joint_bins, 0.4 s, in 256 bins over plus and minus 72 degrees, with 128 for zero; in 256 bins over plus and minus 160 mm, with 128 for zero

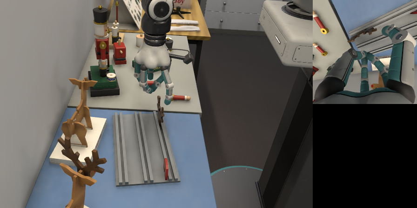R joints -20 35 116 -1 28 -5, 499 156 143, 1 -1 -100, 91 42 1, 0, tips 0 -3 143, 70 -23 147, 6 6 143, -6 7 143, -70 -23 147. Torso joints 799. Base. Camera 454 952 637, 3 -82 -57, -100 -8 6

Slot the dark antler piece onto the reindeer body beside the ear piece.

127 135 135 130 115 145 0 128 128 128 128 128 128 128 128 128 128 128 128 128 128 128 128 128 128 128
